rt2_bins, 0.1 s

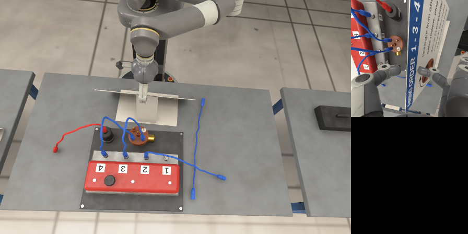R 499 117 273, 17 2 -99, -98 -13 -17, 38, tips 0 -32 158, 30 123 159, 0 29 160, -30 124 157. Base. Camera 955 244 1055, -43 2 -90, -18 98 11

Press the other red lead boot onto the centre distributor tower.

0 127 129 122 128 128 128 192 128 128 128 128 128 128 128 128 128 128 128 128 128 128 128
